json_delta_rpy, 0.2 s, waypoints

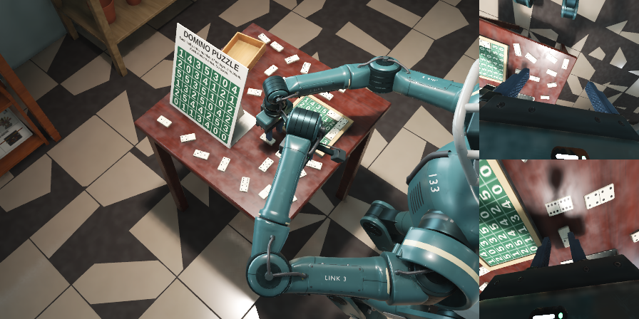R 569 -56 762, -1 0 -100, 24 97 0, 34. L 395 132 960, 0 0 -100, 0 100 0, 110. Base. Camera 201 595 1879, 31 -40 -86, -83 -56 -4

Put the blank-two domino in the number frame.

{"right": {"position": {"x": 15.2, "y": 10.3, "z": -9.0}, "rotation": {"roll": 0.0, "pitch": -0.7, "yaw": 8.5}}, "left": {"position": {"x": -0.2, "y": -0.3, "z": 0.1}}, "base": {"forward": -0.1, "left": -0.1, "turn_left": 0.0}}
